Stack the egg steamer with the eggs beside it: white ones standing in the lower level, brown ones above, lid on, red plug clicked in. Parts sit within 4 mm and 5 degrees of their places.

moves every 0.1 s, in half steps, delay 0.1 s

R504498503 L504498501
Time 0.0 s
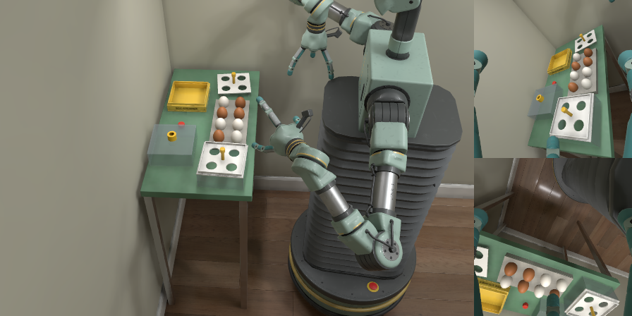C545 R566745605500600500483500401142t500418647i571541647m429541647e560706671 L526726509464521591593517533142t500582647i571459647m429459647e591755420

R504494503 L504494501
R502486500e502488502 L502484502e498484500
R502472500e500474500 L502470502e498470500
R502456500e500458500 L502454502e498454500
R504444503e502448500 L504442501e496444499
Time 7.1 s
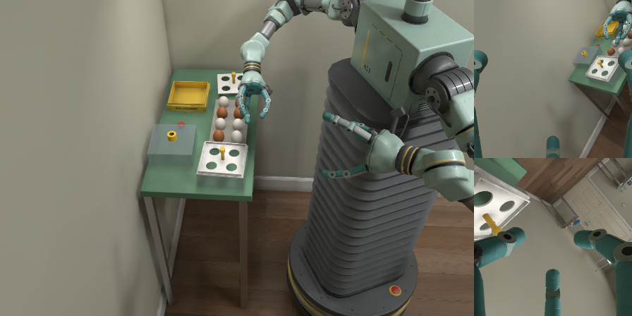C545 R512755553493540409528413459056t500460647i530517647m470517647e555710661 L559685448423521561564517575142t500582647i571459647m429459647e659715403

R448520580471576489500t500503500i499499500m501499500e609558514
R448520605474580485500t500502500
R447520623476582484500
R452522642475586482500
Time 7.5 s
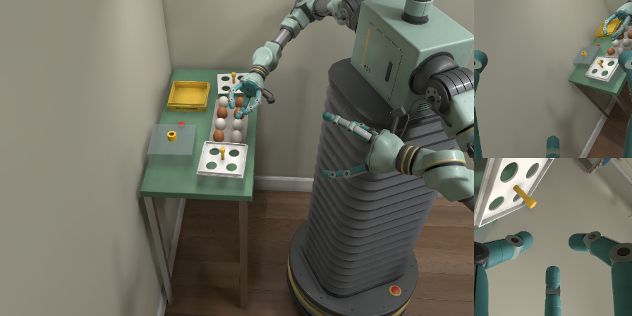C545 R501758564455525414507405469045t500467646i526515646m474515646e572719664 L559685448423521561564517575142t500582647i571459647m429459647e659715403

R458520653475586480500i501501500m499501500
R469520659475586480500
R479518663477584480500
R489520662475584480500
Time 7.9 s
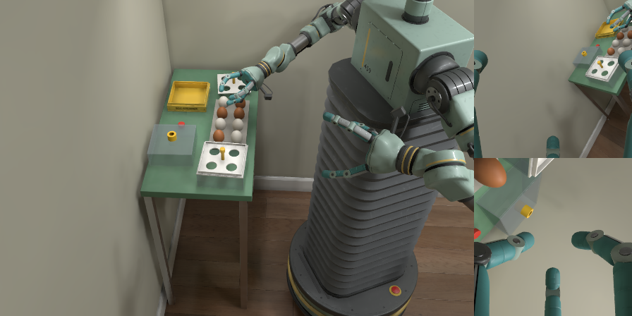C545 R492762590421522442484402485048t500468646i528516647m472516647e595729662 L559685448423521561564517575142t500582647i571459647m429459647e659715403

R499520662475582480500
R510524660473582479500
R518526659471582477500e555530465
R528532649467582476500e538530466
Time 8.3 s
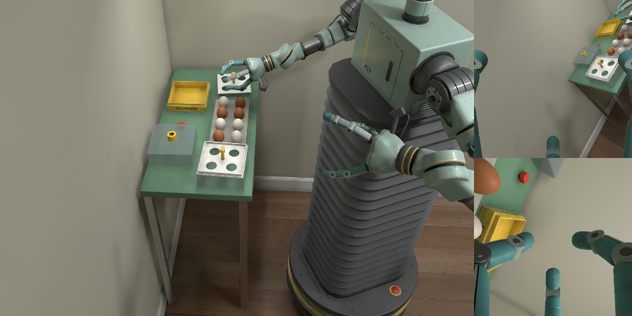C545 R491766620406528481470405509048t500468646i528516647m472516647e610735656 L559685448423521561564517575142t500582647i571459647m429459647e659715403

R534536637466582474500
R537542616462580471500
R535544591459576469500
R529542558460564471500
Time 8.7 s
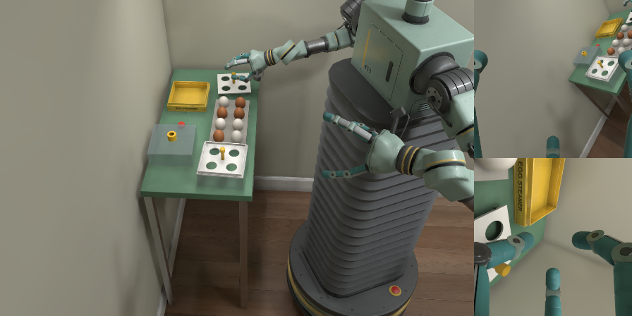C545 R496773646412543519468415542048t500468646i528516647m472516647e616740651 L559685448423521561564517575142t500582647i571459647m429459647e659715403

R521536530466550474500
R512522512477532482500
hold
hold
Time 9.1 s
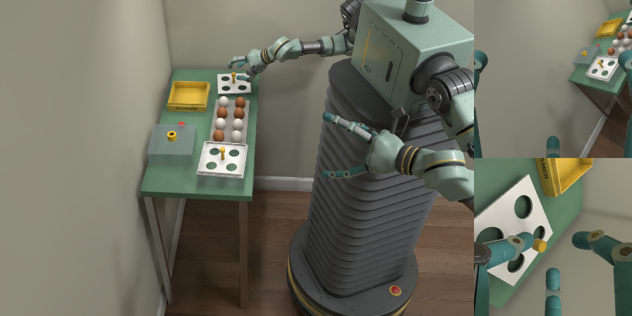C545 R500780654429561534473431567048t500468646i528516647m472516647e612746646 L559685448423521561564517575142t500582647i571459647m429459647e659715403

hold
hold
hold
hold
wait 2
